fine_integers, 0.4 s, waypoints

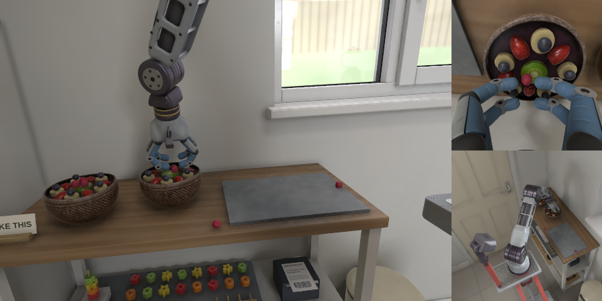R 646 -553 98, 3 -34 -94, 99 11 -1, 23, tips 18 -20 131, 18 20 131, -18 19 130, -18 -19 130. Camera 559 118 329, -8 -95 -29, -99 10 -5
64641,-55282,9827,19165,21345,-3409,2338,1842,-1977,13057,1842,1961,13114,-1842,1938,13004,-1842,-1946,13047

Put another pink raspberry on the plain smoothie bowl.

48966,-52784,10802,23137,19950,-1497,2512,1842,-2078,13057,1842,2059,13015,-1842,2000,13010,-1842,-2009,13053
